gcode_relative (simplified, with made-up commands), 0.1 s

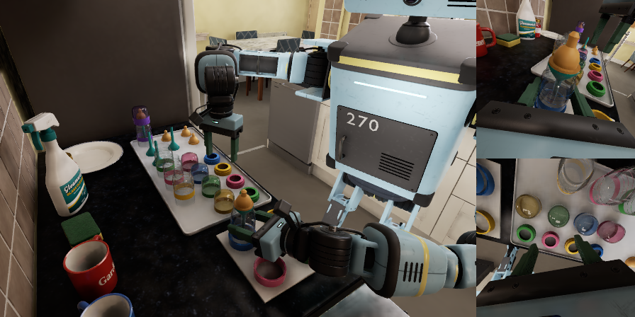R 432 -297 122, 0 0 -100, 29 -96 0, 71. L 540 -106 66, 9 -96 -26, -100 -9 0, 55. Base. Camera 881 214 516, -61 -60 -52, -71 71 1

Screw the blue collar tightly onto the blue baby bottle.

T1 G91 G1 X-11.3 Y-18.9 Z-7.9 A0.0 B-0.4 C-1.0 S70.9
T2 G91 G1 X0.0 Y0.0 Z0.0 A0.0 B0.0 C0.0 S50.2
